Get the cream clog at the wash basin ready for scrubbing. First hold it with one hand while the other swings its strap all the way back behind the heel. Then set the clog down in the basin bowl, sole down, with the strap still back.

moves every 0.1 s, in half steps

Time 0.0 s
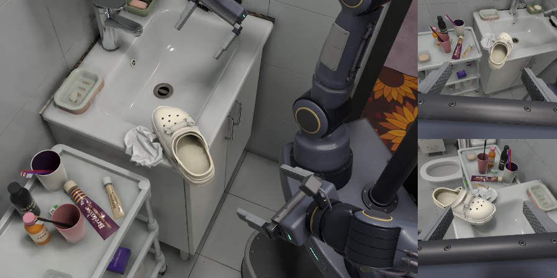C557 R493723462441556442424485563110e575661442 L526705356440552560569497572110e638673305

hold
R502504500 L502506500
R502518500e500518500 L502520500e500518500
R500536500e500536500 L500534500e500536500
R500546500e500546500 L500544500e500546500
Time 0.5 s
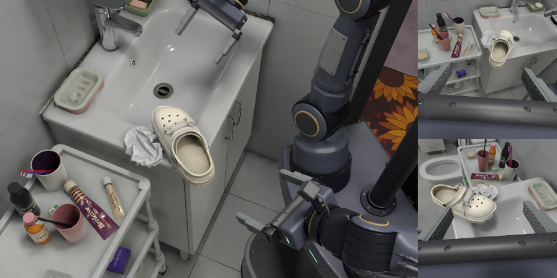C557 R493729462441556442424485563110e575664442 L526711356440552560569497572110e638676305

R500544500e500544500 L500546500e500544500
R500538500e502542500 L502540500e500544500
R500524500e502532498 L502524500e500532500
R502508500
hold
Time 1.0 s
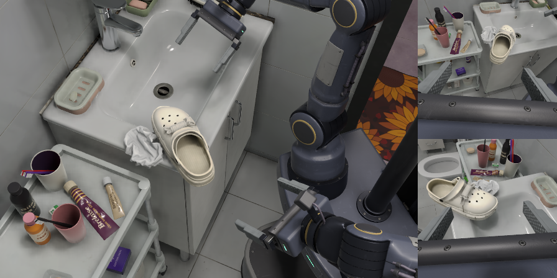C557 R493736463441556442424485563110e575674442 L526718356440552560569497572110e638686305

hold
L500500500
hold
R503500495500502500496 L497506505500502500500
R505504487502504498500 L493520514500504500500
R509506475501508494489 L484540528500506500500
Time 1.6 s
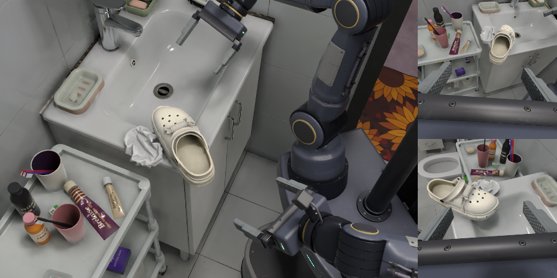C557 R494736461441557443425485564110e577673441 L525720357441553561570497571110e636685305

R514510464500512492500 L475556543498510500500
R519512455502516489480 L471568552498514500496
R523514446501518487500 L467576555498514500500
R524514441501520485490 L466578557498514500494
R526514441503520485500 L466578557498514500500
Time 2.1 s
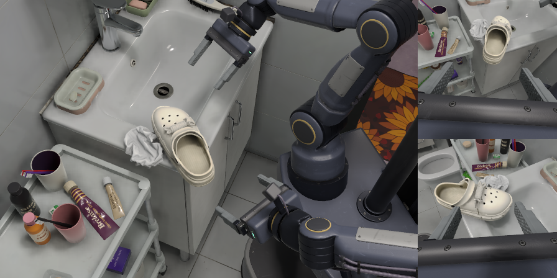C557 R498740449439563452434492575080e588674427 L517738371448554566578498562104e616677311

R526516441503520485491 L468578556498514502500
R525514439501520485500e539524419 L467576555498514502500
R520512451499516488500e535522439 L473564545500512500500
R511506475501508494500e532514489 L485532524
R505500495e531506530
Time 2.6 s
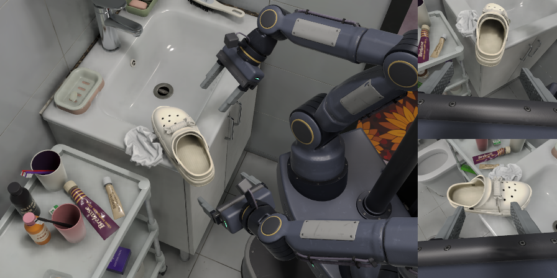C557 R503743436440571463446498584071e599680413 L509755383455554571584499554104e593675319

Re530504542
Re528504543
R503500495500502500493e525506529 L497508507500502500497
R509504477501508496500e525512494 L486536528498508500500
R513508468500510492500e527516473 L478552538498510500500
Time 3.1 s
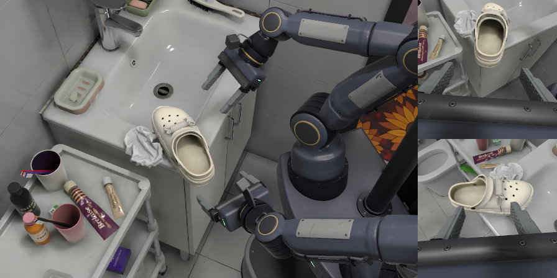C557 R504743434440572464447498585071e606682420 L508758385457554572585499552104e589676321

R509506477501508494500e527516500 L483536526
Re527510537 L497508507
Re524506552
Re520506555
Re520508555 L500500500
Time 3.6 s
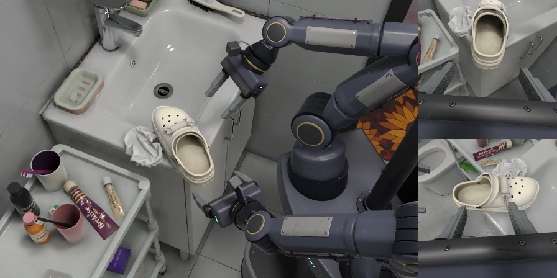C557 R506744431441573466450500587064e613684427 L506762389459555573587500550101e583677323

R502500500500500500496e518510553
R505500493500502500500e515510531 L495510507500502500500
R507502484502506498500e512508499 L489522517500506500500
R507504484501506496500 L491524516
L498512509
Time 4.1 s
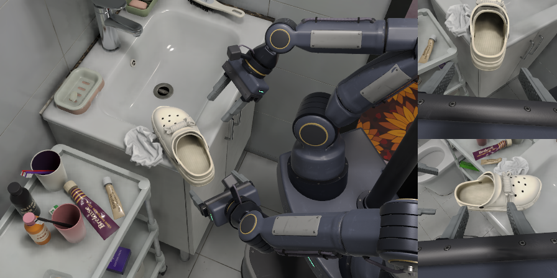C557 R506745429441574469453500588060e616687433 L504766391461555574588499547101e577679325

hold
hold
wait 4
R502498500 L502498500
R504498499 L502496500
hold
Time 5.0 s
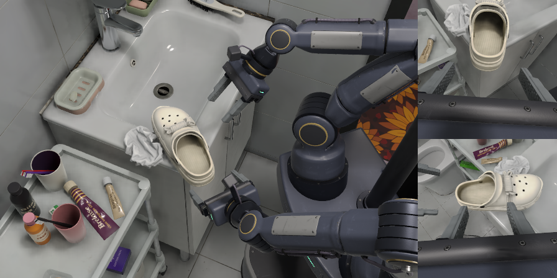C557 R507745429441575468453500588060e617687432 L504766391461555574588499547101e577679325

hold
hold
R495520495 L495510513
R486542493 L486522528
R479560490 L478532540
R477570487500498502500 L476536546500498502500e450520534
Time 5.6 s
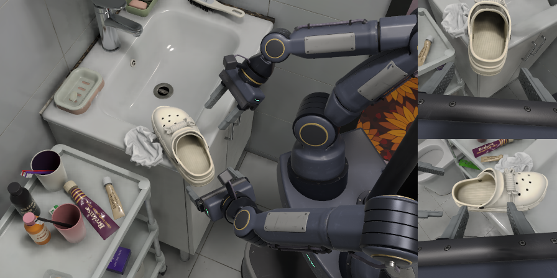C557 R504753427441575468453500588060e612684436 L501770396461555574588499547101e571681327

R479564488 L479532544
R481552490 L482528537500500500497
R485536489 L483524533500500500500
R486526491 L486522530500500500460
R488518492 L489516523500500502460
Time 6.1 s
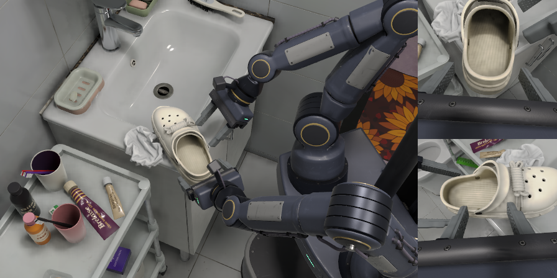C557 R499766424441574468452500588060e598679446 L496778407460555574588500548101e561686335

R490514492 L493510514500500502460
L497504507500500500460
R500502498 L500500502500500500490
L502500500500500500490
L502500500500500500490
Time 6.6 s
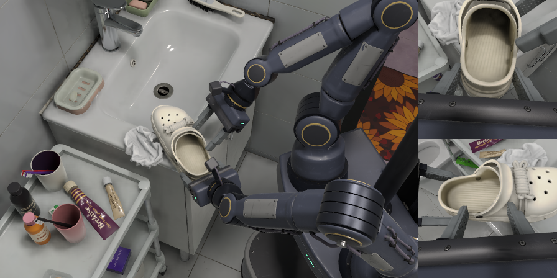C557 R497768423441574468452500588060e594678448 L495780409460554574588500548077e559687337

hold
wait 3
R503496495
R506492492500500500493
R508490488
R507490484498500500481
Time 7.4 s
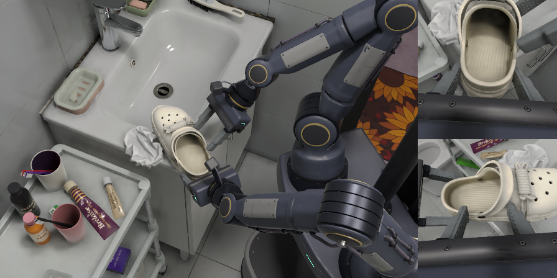C557 R498767422441574468452500588060e596678446 L495780409460554574588500548077e559687337

R501484477498498500500
R493476469498496498482
R485474460498496498500
R482478455498494498492
R483486453498494498500
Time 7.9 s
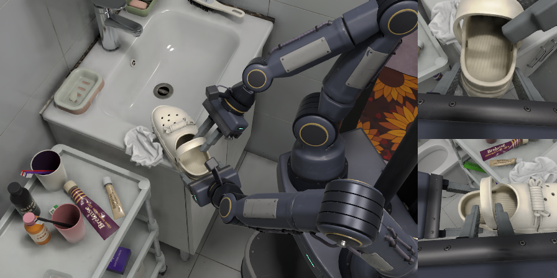C557 R495762414443574465450502586021e595677444 L495780409460554574588500548077e559687337

R489494453498494498495
R499506461
R507516468498498500500
R511520475
R512520481
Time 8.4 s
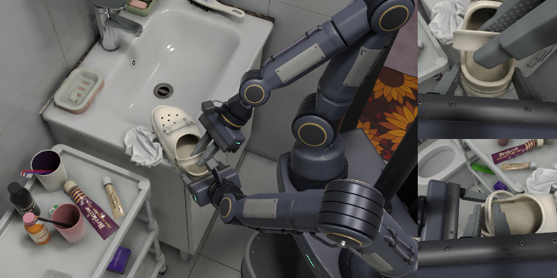C557 R494764404445574462447504585016e588676445 L495780409460554574588500548077e559687337

R510518488
R506514490500500500483
R503508495
R502504500
hold
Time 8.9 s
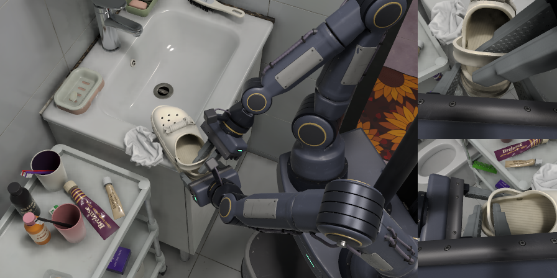C557 R495768402445574462447504585016e585675447 L495780409460554574588500548077e559687337

hold
hold
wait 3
L502500500500498500523
hold
L502500500498500500500
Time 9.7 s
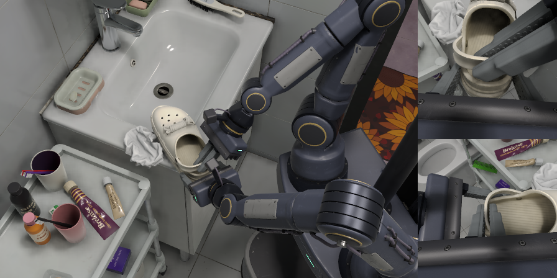C557 R495768402445574462447504585007e585675447 L495780409459554574588500548085e559687337

hold
L502498500500500500500
hold
R502486508 L505494495
R498466519500504500500 L509488486
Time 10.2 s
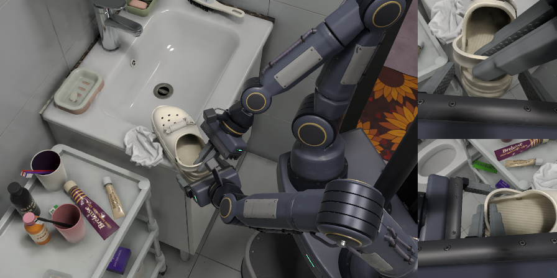C557 R495767403445574462447504585007e586676447 L495780408460554574588500548100e559687337

R491456541500512500500 L515480474500500500504
R478466568502520500500 L521472465
R466484587503528497500 L525466457500500500507
R461498599503532497500 L528462451
R461506599502534498500 L528466453
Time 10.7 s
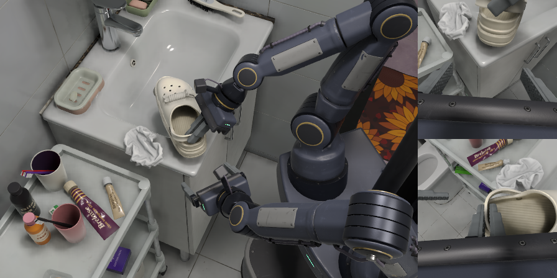C557 R488761421440576474465505594007e590675440 L500772399459554573588500548107e569682329

R461506601502534498500 L526470459
R461508601503534497500 L518476471500500500503
R463510599503534497500 L512484481
R465518600503532497500 L508492490
R470528595502528498500
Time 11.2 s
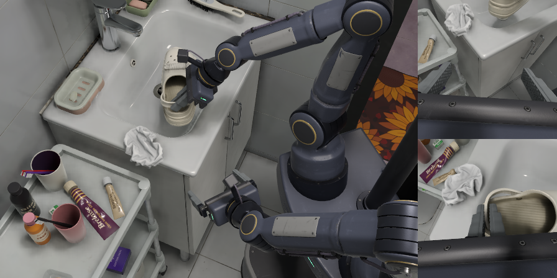C557 R478764448438578493495505600007e577673440 L504767391459554574588500548110e577679324

R478542587502524498500 L502498500
R486554577502520498500
R494560567502514500500
R498562556502510500500
R502558547502506500500
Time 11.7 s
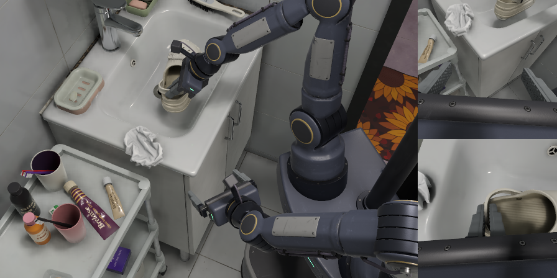C557 R473779467439579503511505599007e563676453 L504767391460554573588500548110e577679324

R504546536502506500500
R504532526
R506530525502502500500
R505530523502502502500e477512524
R503528522502504502500
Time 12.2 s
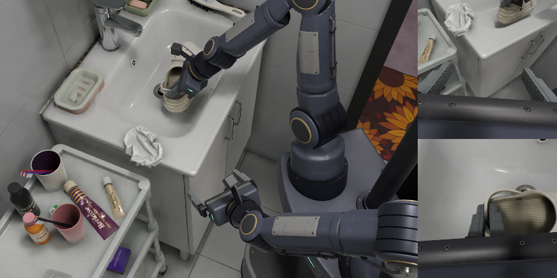C557 R473789475440580505514505599007e555679462 L504767392460554573588500548110e577679324

R503532524502504502500
R504532526
hold
hold
hold
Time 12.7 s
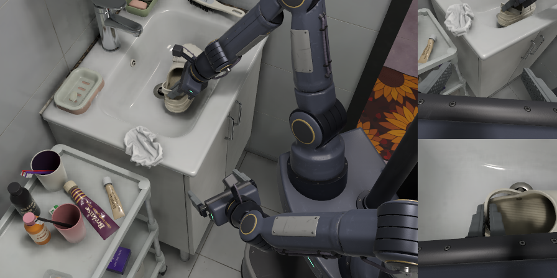C557 R474794479440580506516504599007e551682465 L504767392460554573588500548110e577679324

hold
hold
hold
R502494500
hold
hold
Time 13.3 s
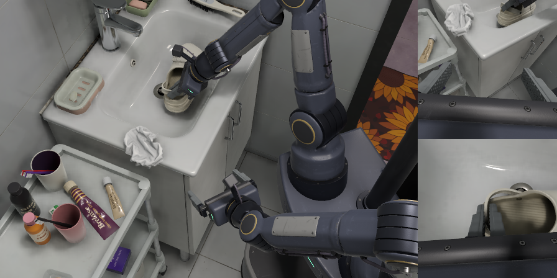C557 R473794479439579506516504599007e551682465 L504767392460554573588500548110e577679324

hold
R504508499
R506520499
R505522497
R506516499
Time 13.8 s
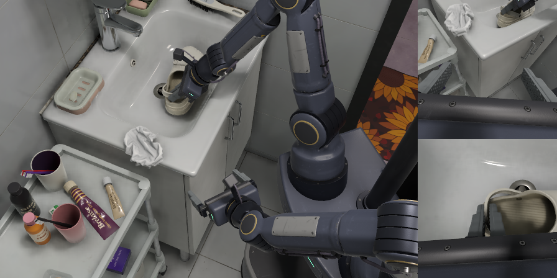C557 R474798478439579507516504599007e547683465 L504767392460554573588500548110e577679324

hold
R504500501
hold
hold
R502498500
hold
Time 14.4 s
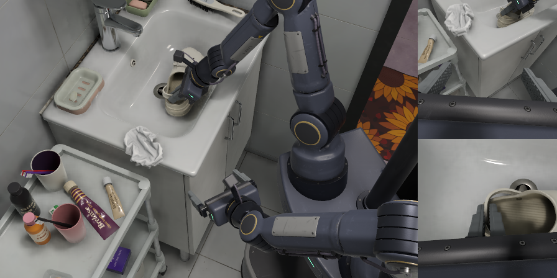C557 R474799478439579507516504599007e546683465 L504767391460554573588500548110e577679324

hold
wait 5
R502498500500500500523
hold
hold
hold
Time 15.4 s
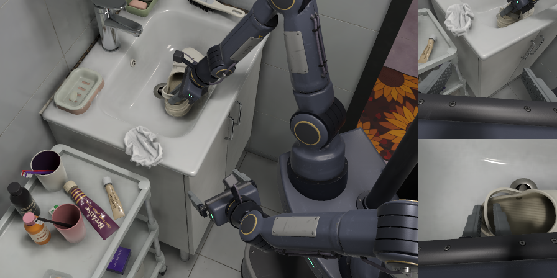C557 R474799478440580507516504599025e546683465 L504767392460554573588500548110e577679324

hold
hold
R502494500500500500505
R504482499
R504472499
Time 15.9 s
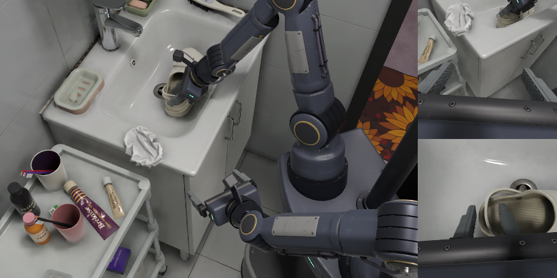C557 R474797478440580507516504599035e547683465 L504767392460554573588500548110e577679324

R504466499
R504466501500502500524
R504468501
R506468499
R508468498500498500500e524488480 Le498498500
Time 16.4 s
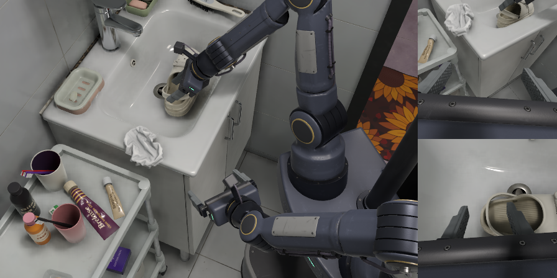C557 R475789478440579508517503598059e554679462 L504767392460554574588500548110e576678324

R508470500e528494471
R512466499500500500500
R512458497
R510470498
R508470498500500500523
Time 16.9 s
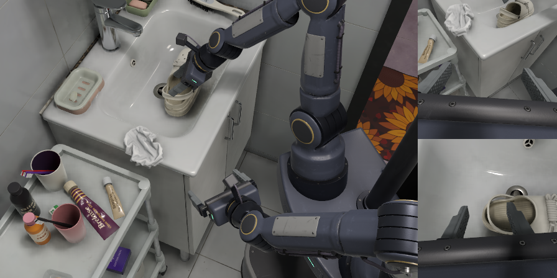C557 R476782478440579507516504599059e561676455 L504767392460554574588500548110e577679324

R516446498
R524424497500500500531e545480426
R524428497
R516454498
R508478498
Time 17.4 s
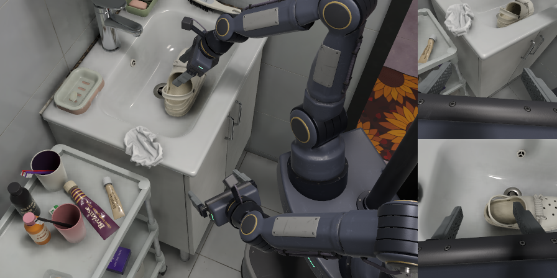C557 R481767478440579507516503599085e570673441 L504767391460554574588500548110e577679324

R504492499
hold
hold
hold
hold
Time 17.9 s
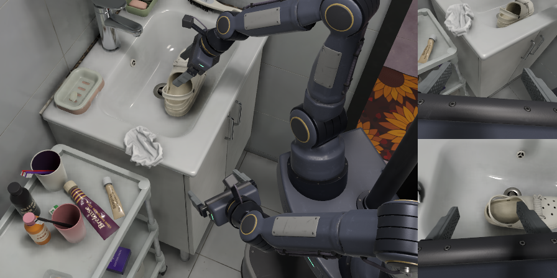C557 R481766478440579507516504599090e570673440 L504767391460554573588500548110e577679324

hold
hold
hold
hold
hold
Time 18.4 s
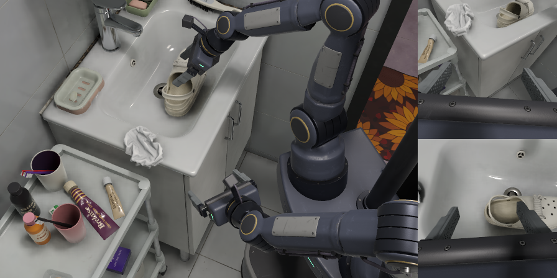C557 R481766478440579507516504599090e570673440 L504767391460554573588500548110e577679324

done
